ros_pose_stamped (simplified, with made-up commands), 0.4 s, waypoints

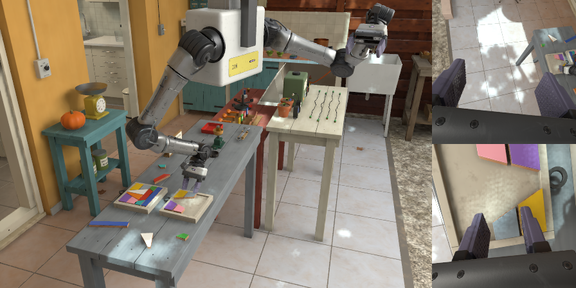R -43 -208 925, 5 -50 -86, -95 -28 11, 43. L 517 105 1542, 1 -82 -57, -100 0 -1, 94. Base. Camera 946 -1262 1801, -57 71 -42, 78 62 -1
right_pose: {position: {x: -0.0427, y: -0.2085, z: 0.9248}, orientation: {x: 0.782, y: -0.566, z: 0.172, w: 0.196}}
right_gripper: {position: 0.0433}
left_pose: {position: {x: 0.5170, y: 0.1045, z: 1.5419}, orientation: {x: 0.625, y: -0.629, z: 0.330, w: 0.324}}
left_gripper: {position: 0.0940}
base: {forward: 0.0000, left: 0.0000, turn_left: 0.000}

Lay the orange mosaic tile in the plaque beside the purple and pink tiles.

right_pose: {position: {x: -0.0865, y: -0.1596, z: 0.9415}, orientation: {x: 0.656, y: -0.709, z: 0.145, w: 0.215}}
right_gripper: {position: 0.0833}
left_pose: {position: {x: 0.5170, y: 0.1046, z: 1.5418}, orientation: {x: 0.625, y: -0.629, z: 0.330, w: 0.324}}
base: {forward: 0.0000, left: 0.0002, turn_left: 0.000}
